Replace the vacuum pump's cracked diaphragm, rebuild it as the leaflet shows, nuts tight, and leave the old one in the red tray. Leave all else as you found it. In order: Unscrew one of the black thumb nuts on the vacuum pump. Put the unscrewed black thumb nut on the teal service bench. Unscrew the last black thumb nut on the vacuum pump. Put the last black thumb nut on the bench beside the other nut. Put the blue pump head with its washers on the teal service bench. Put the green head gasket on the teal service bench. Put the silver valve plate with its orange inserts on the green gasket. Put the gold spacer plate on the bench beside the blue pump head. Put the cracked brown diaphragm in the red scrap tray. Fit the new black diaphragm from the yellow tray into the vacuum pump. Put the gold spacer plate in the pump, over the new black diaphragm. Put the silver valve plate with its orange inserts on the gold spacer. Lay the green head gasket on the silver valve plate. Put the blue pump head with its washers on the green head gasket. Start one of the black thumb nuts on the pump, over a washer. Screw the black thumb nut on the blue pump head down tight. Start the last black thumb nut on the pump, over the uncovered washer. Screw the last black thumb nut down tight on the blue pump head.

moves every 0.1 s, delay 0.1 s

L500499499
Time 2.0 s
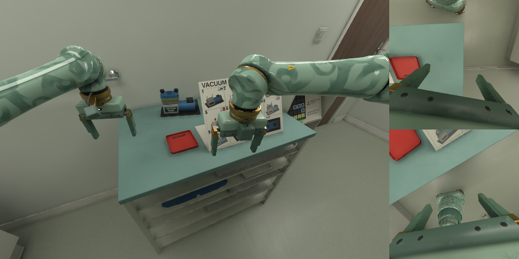C540 R528582324500600501599500512110e597522300 L434581339500600501401500488110e393540280 E494540

R500499499 L493499495
R500499499 L482498489
L468497482
L455497475
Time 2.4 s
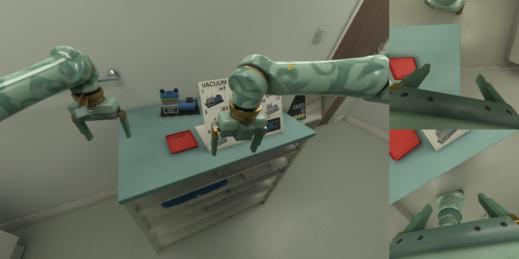C540 R528582324500600501599500512110e597522300 L428580336500600501401500488110e389540278 E494540

L448496470
L445496468
L443496468
L444496468
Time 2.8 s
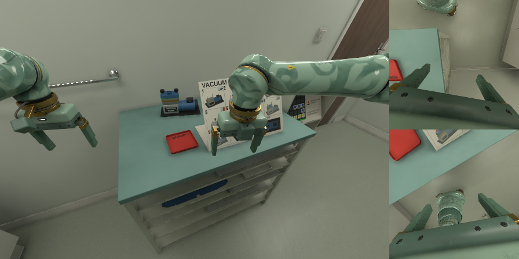C540 R528582324500600501599500512110e597522300 L406579323500600502401500488110e375540262 E494540

L444496468
L444496468
L444495467
L443496467
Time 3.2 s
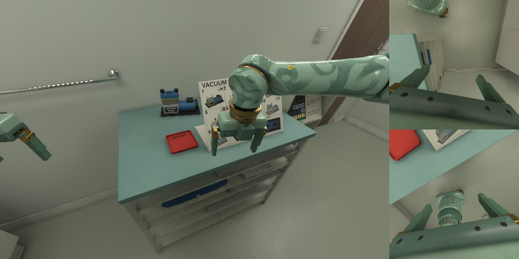C540 R528582324500600501599500512110e597522300 L381577309500600501401501488110e366540242 E494540

L443496468
L443496468
L444496468
L445496468
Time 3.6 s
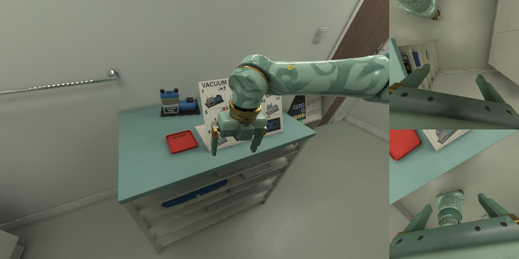C540 R528582324500600501599500512110e597522300 L357576294501600501401501488110e363540226 E494540

L447496470
L448496471
L458497476
L470498483
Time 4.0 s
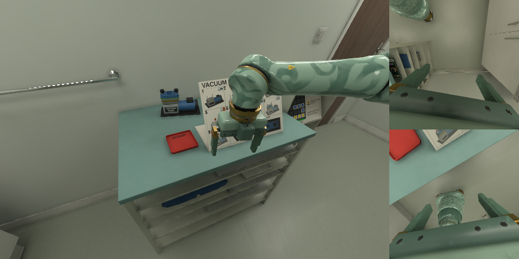C540 R528582324500600501599500512110e597522300 L334575281501600501401501488110e363540218 E494540

L483498490
hold
hold
hold
